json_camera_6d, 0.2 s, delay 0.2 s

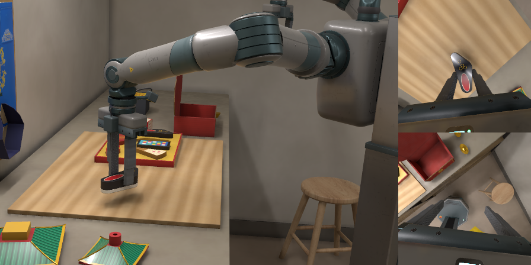R 286 -317 2047, -5 96 27, 73 -14 66, 128. L -193 109 1329, -6 96 27, 74 22 -63, 46. Base. Camera 545, 5 -96 -27
{"right": {"position": [0.286, -0.317, 2.047], "rotation": [-0.678, -0.229, 0.698, 0.733, -0.145, 0.665], "gripper": 0.128}, "left": {"position": [-0.193, 0.109, 1.329], "rotation": [0.667, -0.161, 0.728, 0.743, 0.218, -0.633], "gripper": 0.046}, "base": [0.000, 0.000, 0.000]}

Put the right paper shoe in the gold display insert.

{"right": {"position": [0.286, -0.317, 2.047], "rotation": [-0.678, -0.228, 0.698, 0.733, -0.144, 0.665], "gripper": 0.128}, "left": {"position": [-0.183, 0.069, 1.425], "rotation": [0.269, -0.242, 0.932, 0.962, 0.124, -0.245], "gripper": 0.043}, "base": [0.000, 0.000, 0.000]}
